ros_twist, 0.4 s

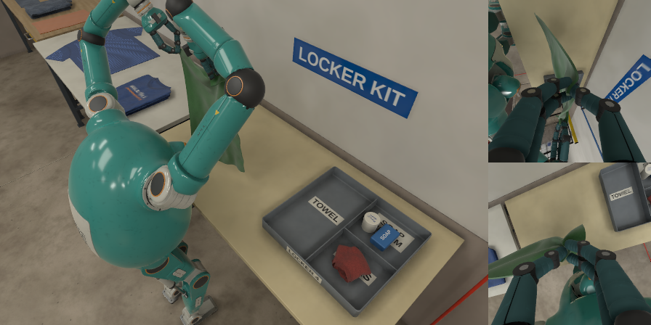R 335 -14 1331, 34 0 -94, -28 -96 -10, 0, tips 0 -12 145, 12 1 146, -12 2 146. L 336 211 1332, 33 -43 -84, 94 6 33, 0, tips 0 5 145, 12 -4 146, -12 -2 146. Base. Camera -166 -784 1856, 43 55 -72, 76 -64 -3

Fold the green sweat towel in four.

right_twist: {linear: {x: 0.000, y: 0.000, z: 0.000}, angular: {x: 0.00, y: 0.00, z: 0.00}}
right_gripper: {position: 0.001}
right_thumb: {thumb_x: 0.000, thumb_y: 0.000, thumb_z: 0.000}
right_index: {index_x: 0.000, index_y: 0.000, index_z: 0.000}
right_middle: {middle_x: 0.000, middle_y: 0.000, middle_z: 0.000}
left_twist: {linear: {x: 0.000, y: 0.000, z: 0.000}, angular: {x: 0.00, y: 0.00, z: 0.00}}
left_gripper: {position: 0.000}
left_thumb: {thumb_x: 0.000, thumb_y: 0.000, thumb_z: 0.000}
left_index: {index_x: 0.000, index_y: 0.000, index_z: 0.000}
left_middle: {middle_x: 0.000, middle_y: 0.000, middle_z: 0.000}
cmd_vel: {linear: {x: 0.000, y: 0.000}, angular: {z: 0.000}}
